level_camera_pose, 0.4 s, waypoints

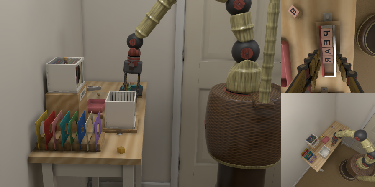R -47 527 1740, -7 100 -2, 100 7 -4, 40. Camera 594, 0 29 96, 100 -1 0
R488632685493600498600507496040

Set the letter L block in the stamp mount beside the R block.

R488625686493600498600507496040
